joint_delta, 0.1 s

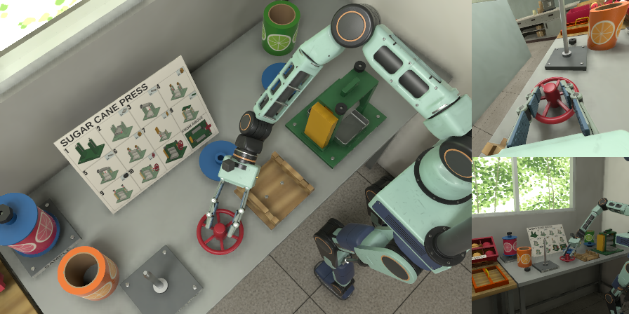R joints 1 75 41 100 40 33 41, 312 465 841, -44 77 -47, 87 49 0, 50. Torso joints 386. Base. Camera 42 625 1982, 32 -25 -91, -63 -78 -1

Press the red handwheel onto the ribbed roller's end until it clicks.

B500500500
